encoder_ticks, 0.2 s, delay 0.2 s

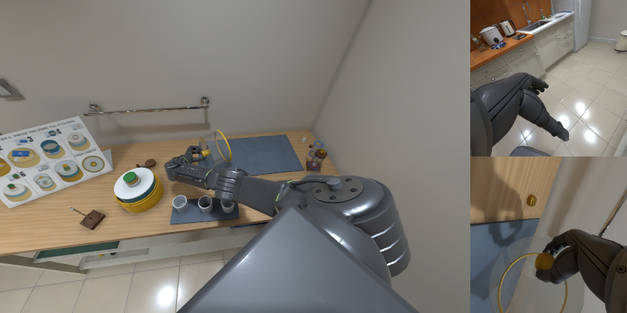R joints 46 2 -46 36 -39 -77 29, 637 -271 101, -13 -90 -42, 99 -14 0, 30, tips 13 16 104, 20 58 105, 5 59 105, -8 34 53, -18 33 48. L joints -40 142 10 140 -99 76 34, 340 362 265, 36 20 -91, 59 -81 5, 81, tips 13 10 103, 18 -89 104, 3 -90 105, -11 -90 102, -24 -88 86. Torso joints 854. Base. Head -40 49. Camera 114 -49 702, 50 -43 -75, -64 -77 0
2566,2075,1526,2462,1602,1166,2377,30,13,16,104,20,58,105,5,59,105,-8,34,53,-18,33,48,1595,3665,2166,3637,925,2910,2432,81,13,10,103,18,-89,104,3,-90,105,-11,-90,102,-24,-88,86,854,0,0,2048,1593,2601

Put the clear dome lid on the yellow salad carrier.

2553,2095,1539,2513,1617,1160,2359,15,15,41,97,18,44,101,5,47,101,-8,34,51,-18,33,45,1595,3665,2166,3637,925,2910,2433,81,13,10,103,18,-89,104,3,-89,105,-11,-90,102,-24,-88,86,854,0,0,2048,1593,2601
